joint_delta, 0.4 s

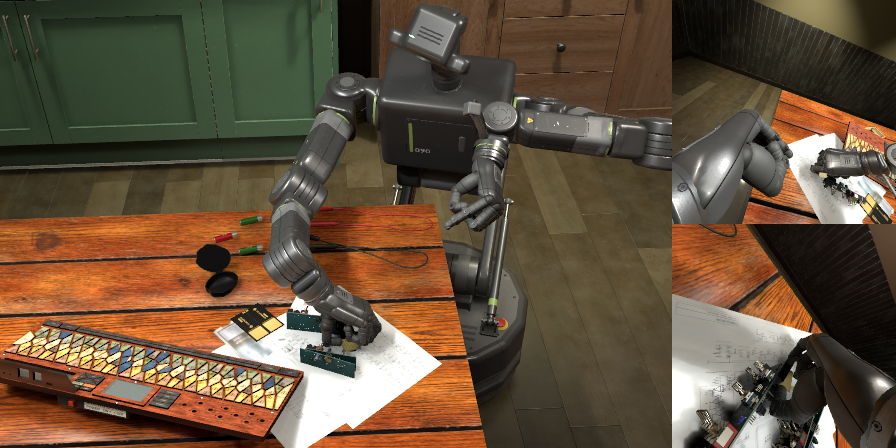R joints 101 7 -38 37 79 -95 -89, 716 -73 2, 21 7 -98, -32 95 0, 16, tips 17 24 106, 17 66 107, 6 44 71, -10 40 63, -21 40 57. L joints 139 43 -89 129 56 -83 151, 566 76 201, 55 -61 -57, -74 -67 0, 0, tips 21 -44 80, 17 -47 124, 6 -44 74, -10 -40 66, -22 -38 60. Torso joints 74. Camera 1745 180 1142, -75 -20 -63, -25 97 -2

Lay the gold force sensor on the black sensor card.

R522495504486501487504499t500501500i500498500m500500500r500500499l500500500 Lt500500500i500499501m500500500r500500500l500500500
